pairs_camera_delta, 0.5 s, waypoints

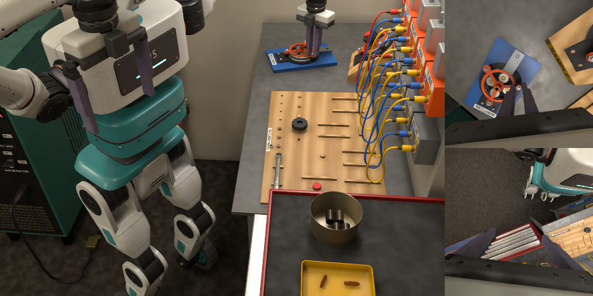R -187 -76 866, 7 75 66, 63 -55 55, 128. L 332 -353 1718, 7 74 66, 73 42 -54, 18. Base. Camera 954, -7 -75 -66

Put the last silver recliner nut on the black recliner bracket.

R: position x=+0 y=+0 z=+0 | L: position x=-5 y=-5 z=-16 rotation rx=-0.3 ry=-3.5 rz=-3.1 grip=+3 | base forward=+0 left=+0 turn_left=+0.0
